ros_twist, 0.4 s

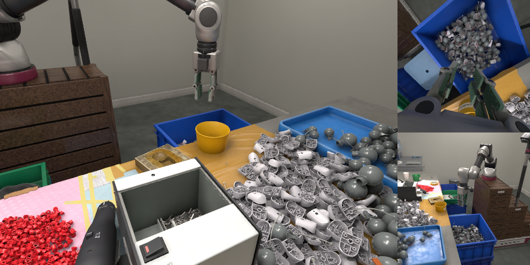R 728 499 852, 0 1 -100, 77 64 1, 36. Camera 1377 51 1131, -73 48 -48, 53 84 3

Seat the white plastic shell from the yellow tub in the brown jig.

twist: {linear: {x: 0.206, y: -0.106, z: 0.032}, angular: {x: 0.00, y: -0.02, z: 0.67}}
gripper: {position: 0.036}
